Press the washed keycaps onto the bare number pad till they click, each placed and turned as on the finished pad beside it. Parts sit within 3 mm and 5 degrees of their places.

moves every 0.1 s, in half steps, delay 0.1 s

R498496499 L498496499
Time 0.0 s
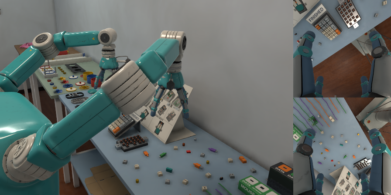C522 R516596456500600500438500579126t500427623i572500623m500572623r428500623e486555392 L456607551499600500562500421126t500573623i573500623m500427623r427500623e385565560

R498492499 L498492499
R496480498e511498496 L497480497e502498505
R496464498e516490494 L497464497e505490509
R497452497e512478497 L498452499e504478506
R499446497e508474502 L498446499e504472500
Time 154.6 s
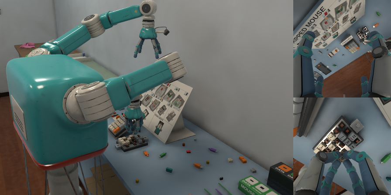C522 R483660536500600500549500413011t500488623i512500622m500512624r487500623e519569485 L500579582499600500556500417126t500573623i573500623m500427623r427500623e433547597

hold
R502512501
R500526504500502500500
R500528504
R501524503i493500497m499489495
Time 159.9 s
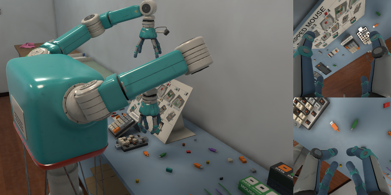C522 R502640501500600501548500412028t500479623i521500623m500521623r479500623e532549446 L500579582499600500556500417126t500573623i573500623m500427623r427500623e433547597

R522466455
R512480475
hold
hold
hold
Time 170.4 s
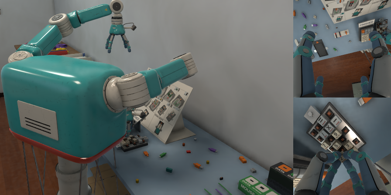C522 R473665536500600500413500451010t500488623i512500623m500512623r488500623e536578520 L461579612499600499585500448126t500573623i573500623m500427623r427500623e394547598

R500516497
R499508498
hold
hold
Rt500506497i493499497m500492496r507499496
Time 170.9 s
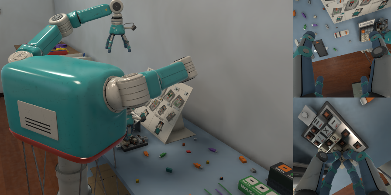C522 R473669536500600500413500451010t500488623i512500623m500512623r488500623e536581520 L461579612499600499585500448126t500573623i573500623m500427623r427500623e394547598

Rt500502499i498500499m500497499r503500499
Rt500499500i501500500m500501500r499500500
Rt500498500i502500500m500502500r498500500
Rt500497500i503500500m500503500r497500500
Rt500496500i504500500m500504500r496500500
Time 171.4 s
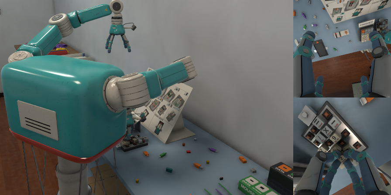C522 R473669536500600500413500451014t500487624i514500623m500514624r486500623e536581520 L461579612499600499585500448126t500573623i573500623m500427623r427500623e394547598

Rt500494500i506500500m500506500r495500500
hold
Rr497500500
hold
hold
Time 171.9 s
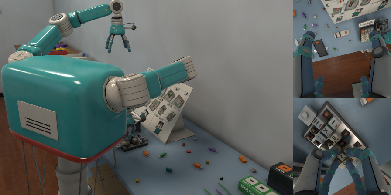C522 R473669536500600500413500451026t500480623i519500623m500520624r481500623e536581520 L461579612499600499585500448126t500573623i573500623m500427623r427500623e394547598

hold
R499490498t500506500i495500500m500494500r505500500
R499484498
R500488500t500506500i495500500m500494500r506500500
R500494500t500506500i494500500m500493500r506500500
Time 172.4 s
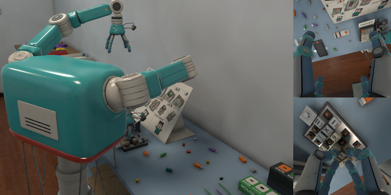C522 R473667536500600500413500451019t500484624i517500623m500517624r483500624e536580520 L461579612499600499585500448126t500573623i573500623m500427623r427500623e394547598

R499496498t500506500i495500500m500494500r506500500
Ri494500500m500494500r506500500
R499502498t500505498i493500497m500492496r507500497
R499510498t500501499i497500499m500498499r502500499
R499516498i499500500
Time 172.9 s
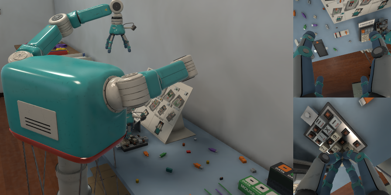C522 R473667536500600500413500451003t500492623i510500623m500509623r491500623e536580520 L461579612499600499585500448126t500573623i573500623m500427623r427500623e394547598

R499520498e494508505
R502522499e491512505
R502526499
R503528500i498500499r502500499
Rt500506497i490500495m500493496r509500495
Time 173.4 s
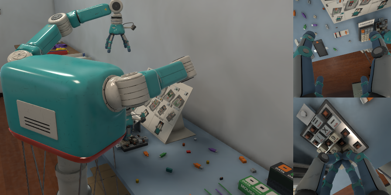C522 R473669536500600501413500451002t500492622i509500623m500508622r491500623e535581521 L460579611499600500585500448126t500573623i573500623m500427623r427500623e393547598

Rt500511493i482500489m500484490r518500489
Rt500517488i474500481m500476483r526500481
R502522499t500518488i472500480m500478483r528500480
R503500497499496498500t500509493i482500487m500491492r518500487
R509474498499490498500t500491500i503500498m500513503r496500498
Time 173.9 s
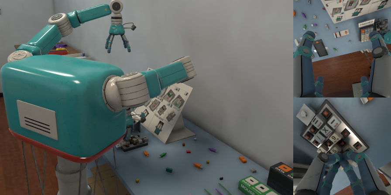C522 R473670536500600501413500451000t500492622i509500622m500500617r491500622e535581521 L461579612499600500585500448126t500573623i573500623m500427623r427500623e393547598

R536452490500470500500t500478502i520500501m500529506r480500501
R564444480500448500500t500478503i522500502m500530507r478500502
R585458473499438498500
R597472473499438498500t500494500i509500501e562452419
R603480473498438501500e557454410
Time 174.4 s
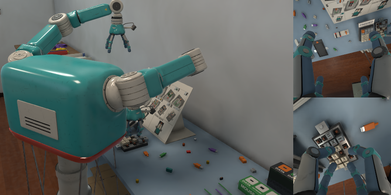C522 R486660532500600500435500424041t500471624i527500623m500527623r473500623e545570511 L461579612499600500585500448126t500573623i573500623m500427623r427500623e393547598

R602480472498436501500r499500500e549464406
R600480470499436498500e541470406
R602482472499436498500
R602482472499436498500
R600480473499438498500
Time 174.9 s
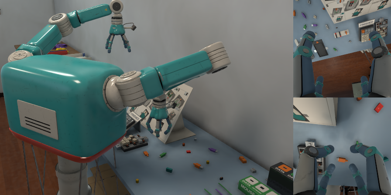C522 R515655525500600500489500401047t500470623i530500623m500531623r469500623e558560484 L461579612499600499585500448126t500573623i573500623m500427623r427500623e393547598

R602482472500436500500
R602486472500436500500
R602492472499436498500
R600498473499436498500e500500445
R602502472500436500500e498502457
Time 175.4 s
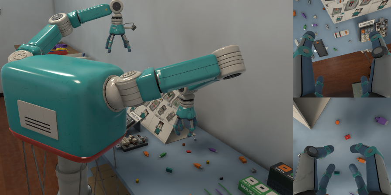C522 R543652518500600500546500411047t500470623i530500623m500531623r469500623e562558460 L461579612499600499585500448126t500573623i573500623m500427623r427500623e393547598

R602506472500436500500
R600508470499436498500
R600508473499436498500
R600508473500436500500
R602508472500436500500
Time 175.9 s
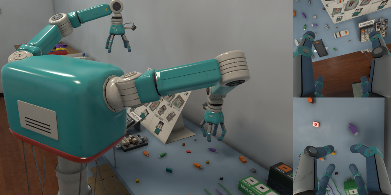C522 R571654511500600500588500452047t500470623i530500623m500531623r469500623e562561450 L461579612499600499585500448126t500573623i573500623m500427623r427500623e394547598

R602508472500436500500
R596506474500438500500
R580504480499448498500
R560504484500460497500
R532500491502478499500
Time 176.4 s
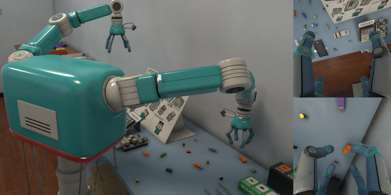C522 R598657504499600500600501507047t500470623i530500623m500531623r469500623e563567452 L461579612499600500585500448126t500573623i573500623m500427623r427500623e394547598

R510498497
hold
hold
R496522498500498500500e502502514
R497550500e505518525
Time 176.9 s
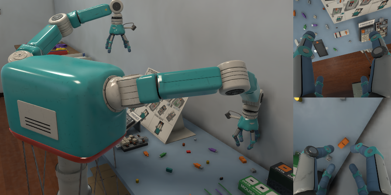C522 R603657503500600500599500516047t500470623i530500623m500531623r469500623e563568452 L461579612499600499585500448126t500573623i573500623m500427623r427500623e394547598

R501566504499498498500
R504570505
R504554505500498500500
R504534502
R503516500
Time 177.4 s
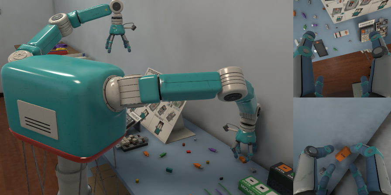C522 R603674503500600499598500518046t500470623i530500623m500529623r469500623e565577460 L461579612499600500585500448126t500573623i573500623m500427623r427500623e393547598

R503504500m500503500
hold
Rm500504500
Rt500504500i496500500m500497500r504500500
Rt500505500i495500500m500495500r505500500
R503496503t500505500i495500500r505500500
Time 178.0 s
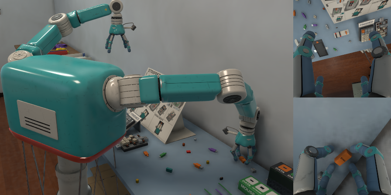C522 R603676503501600500598499518044t500470623i530500623m500528623r470500623e565578460 L461579612499600500585500448126t500573623i573500623m500427623r427500623e393547598

Rt500505500i495500500m500495500r505500500
Rt500505500i495500500m500495500r505500500
Rt500505500i495500500m500495500r505500500
Rt500505500i495500500m500495500r505500500
Rt500505500i499500500m500495500r501500500
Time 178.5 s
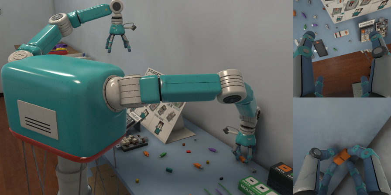C522 R603676504500600500598500518028t500478623i523500624m500520623r477500624e565578461 L461579612499600499585500448126t500573623i573500623m500427623r427500623e393547598

Rt500505500m500495500
Rt500505500m500495500
Rt500505500m500495500
Rt500505500m500494500
Rt500505500m500494500
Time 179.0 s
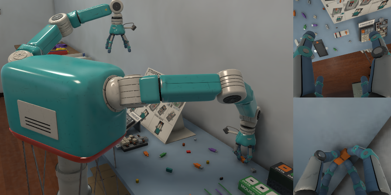C522 R603676504500600500598500518014t500486623i523500624m500514623r477500624e565578461 L461579612499600499585500448126t500573623i573500623m500427623r427500623e393547598

Rt500502499i494500498m500495498r506500498
Rt500506496i488500495m500490494r512500495
Rt500507495i487500495m500489493r513500495
Ri489500496r511500496
Ri489500496
Rt500506497
R499488498
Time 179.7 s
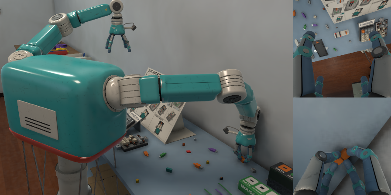C522 R603676504500600500598500518010t500488623i521500623m500512623r478500623e565578461 L461579612499600499585500448126t500573623i573500623m500427623r427500623e393547598

R497464500500502500500
R484442503500508500500
R460428505502518499500
R431438508502526499500
R411466512500528500500
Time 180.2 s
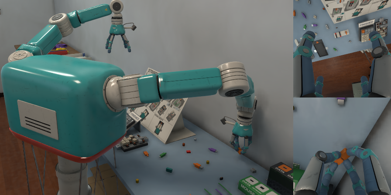C522 R597664505501600500600499509010t500488623i521500623m500512623r478500623e564571456 L461579612499600499585500448126t500573623i573500623m500427623r427500623e393547598

R401488516498528501500e494472492
R398496515500528500500
R396496517501530502500
R398496515501530502500
R398498515500528500500
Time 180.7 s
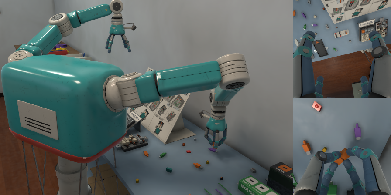C522 R569661510500600500598500482010t500488623i521500623m500512623r478500623e562563452 L461579612499600499585500448126t500573623i573500623m500427623r427500623e394547598

R396498517500528500500
R398496518500528500500e499492540
R396496517501530502500e499494548
R398496515501530502500e498500551
R398498515500530500500e496506564
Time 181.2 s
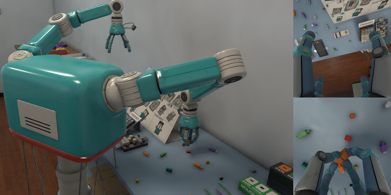C522 R541661514500600500590500457010t500488623i521500623m500512623r478500623e562561461 L461579612499600499585500448126t500573623i573500623m500427623r427500623e394547598

R398498518500528500500
R399496523501528502500
R398496525501530502500
R400498530500530500500e473518598
R400498530500528500500e464520601
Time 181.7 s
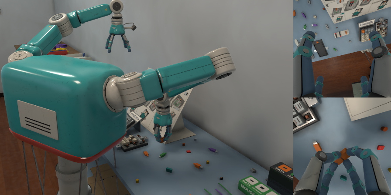C522 R513660520500600500576500434010t500488623i521500623m500512623r478500623e560564481 L461579612499600500585500448126t500573623i573500623m500427623r427500623e394547598

R398496525503528500500e459520594
R398496515503530500500e453522590
R396498507501530502500
R405498502500526500500
R422496498500520500500
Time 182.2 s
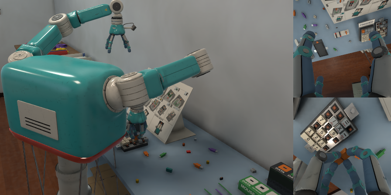C522 R485660525500600500556500417010t500488623i521500623m500512623r478500623e548571507 L461579612499600499585500448126t500573623i573500623m500427623r427500623e394547598

R449496496501514502500
R479498497501508502500
R495498497
hold
hold
R501512502
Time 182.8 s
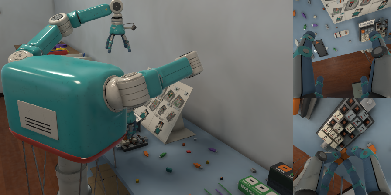C522 R476660525500600500548500412010t500488623i521500623m500512623r478500623e540575516 L461579612499600499585500448126t500573623i573500623m500427623r427500623e394547598

R501526504
R501528504
R500524503499498498500
R498520501e495512507
R499516498e492508506
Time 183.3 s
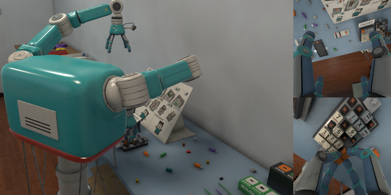C522 R476666526500600500548500413010t500488623i521500623m500512623r478500623e540579517 L461579612499600499585500448126t500573623i573500623m500427623r427500623e394547598

hold
R500500500
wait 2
Rt500504498i492499497m500492496r508499497
Rt500502499i497500499m500497498r503500499
Rt500499500i501500500m500501500r499500500
Rt500498500i502500500m500502500r498500500
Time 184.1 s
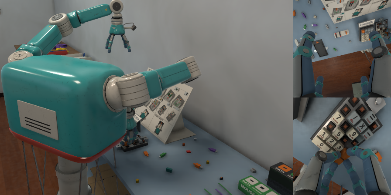C522 R476669526500600500549500413012t500487623i522500623m500512623r478500623e539580518 L461579612499600499585500448126t500573623i573500623m500427623r427500623e394547598

Rt500497500i503500500m500503500r497500500
Rt500496500i504500500m500504500r496500500
Rt500487500i510500500m500515500r490500500
Rt500488500i507500500r493500500
Ri503500500r497500500
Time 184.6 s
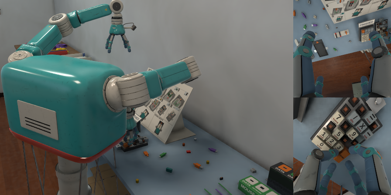C522 R476669526500600500549500413029t500478623i529500623m500521623r471500624e539580518 L461579612499600499585500448126t500573623i573500623m500427623r427500623e394547598

Rt500496500i499500500r502500500
hold
Ri498500500
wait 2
R499490498t500505500i494500500m500494500r506500500
R499484498
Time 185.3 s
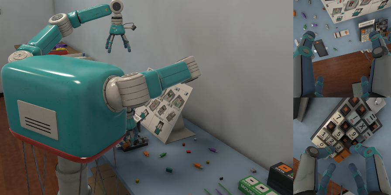C522 R476669526500600500549500413044t500472623i529500623m500529623r471500623e539580518 L461579612499600499585500448126t500573623i573500623m500427623r427500623e394547598

R500486497t500505500i494500500r506500500
Rt500505500i494500500m500494500r506500500
Rt500505500i494500500m500494500r506500500
Rt500505500i494500500m500494500r506500500
Rt500505500i494500499m500494499r506500499
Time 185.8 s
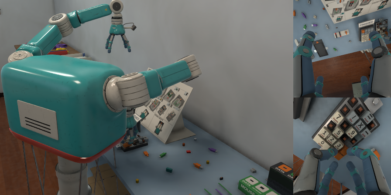C522 R476667526500600500549500413028t500479623i521500624m500521624r479500624e539579517 L461579612499600499585500448126t500573623i573500623m500427623r427500623e394547598

Rt500505500i494500499m500494499r506500499
Rt500505500i494500500m500494500r506500500
Rt500505500i495500500m500495500r505500500
Rt500505500i495500500m500495500r505500500
R499498498t500501499i498500499m500498499r502500499
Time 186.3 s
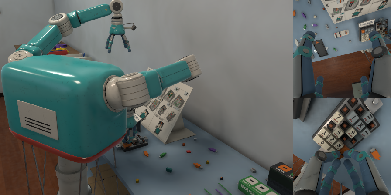C522 R476667526500600500549500413013t500487623i513500623m500513623r487500623e539579517 L461579612499600499585500448126t500573623i573500623m500427623r427500623e394547598

R499502498t500510495i485500492m500485492r515500492
R499510498t500502500i498500500m500498500r502500500
R499516498t500510495i486500492m500486492r514500492
R499520498t500504498i494500497m500494497r506500497
R500520500t500498501i502500501m500502501r498500501
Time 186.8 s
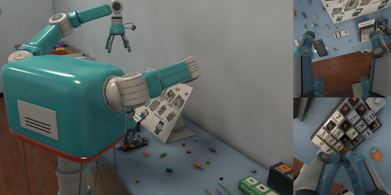C522 R476669526500600500549500413002t500492622i507500622m500508622r493500622e539581518 L461579612499600499585500448126t500573623i573500623m500427623r427500623e394547598

R502526499t500504498i495500498m500492496r505500498
R502526499t500511494i485500491m500482489r515500491
Rt500519487i475500481m500472479r525500481
Rt500523483i471500474m500467472r529500474
Ri471500474r529500474
R502522499500502500500t500522484i472500475r528500475
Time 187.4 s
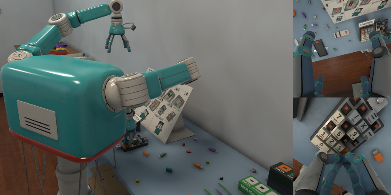C522 R476670526500600500549500413003t500492621i504500620m500509622r496500620e539582518 L461579612499600500585500448126t500573623i573500623m500427623r427500623e394547598

R502502499500504500500t500515489i481500484m500476482r519500484
R507478499498512501500t500500498i500500498m500495496r500500498
R533456501500536500500t500488502i515500503m500511501r485500503
R561448501500558500500t500486502i516500503m500514502r483500503e552456443 Le500498500
R584466497500568500500i514500503e563464423
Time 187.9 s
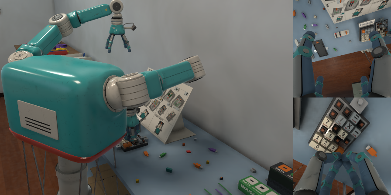C522 R481664526500600500531500405012t500486622i510500621m500512621r490500621e542579514 L461579612499600499585500448126t500573623i573500623m500427623r427500623e394547598

R597486494500570500500e560482413
R602496485500570500500r497500501e556486405
R600496476500570500500m500501500
R595496467502570499500
R593498458500570500500
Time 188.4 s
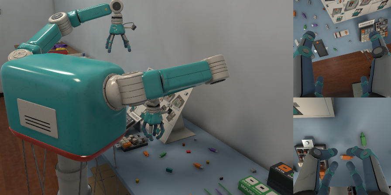C522 R508661523500600500464500407029t500478623i521500623m500521623r479500623e558572489 L461579612499600500585500448126t500573623i573500623m500427623r427500623e393546598

R593496455500568500500
R591496452502568499500
R589496451502570499500
R588498452500570500500
R592498457500570500500
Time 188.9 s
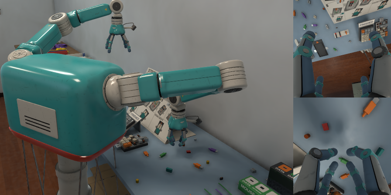C522 R533661510500600500414500449029t500478623i521500623m500521623r479500623e564569459 L461579612499600499585500448126t500573623i573500623m500427623r427500623e393546598

R594496463500568500500
R595496464500568500500
R595496467500568500500
R596496469500570500500
R598496470500570500500
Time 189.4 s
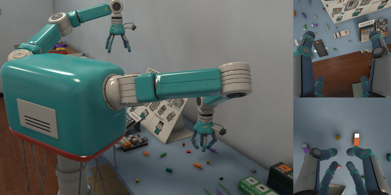C522 R560660501499600500401499514029t500478623i521500623m500521623r479500623e562566441 L461579612499600499585500448126t500573623i573500623m500427623r427500623e393546598

R598496470499570498500
R596496469500570497500
R596496469502570499500e498500501
R595496470500568500500e502504512
R596496471500568500500e504510515
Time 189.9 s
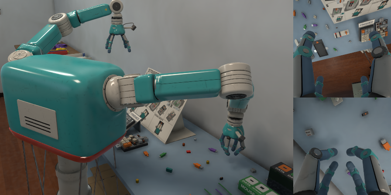C522 R587660492500600500432500573029t500478623i521500623m500521623r479500623e561566438 L461579612499600499585500448126t500573623i573500623m500427623r427500623e393546598

R592496470500566500500e507510520
R576496475500556500500e508514522
R558496482500542497500e507514518
R529498488499522498500
hold
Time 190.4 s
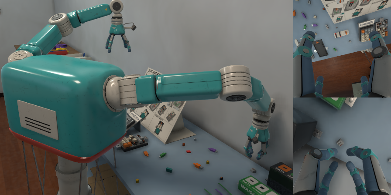C522 R608660486500600500477500597029t500478623i521500623m500521623r479500623e562570443 L461579612499600499585500448126t500573623i573500623m500427623r427500623e393547598

hold
R498498501
R500502500
R498520494
R494540490
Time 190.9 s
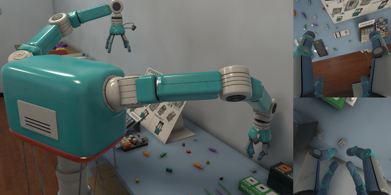C522 R609661486500600500478500597029t500478623i521500623m500521623r479500623e563570444 L461579612499600499585500448126t500573623i573500623m500427623r427500623e393547598

R494552490
R496556493
R498546494
R499530496
R499514498
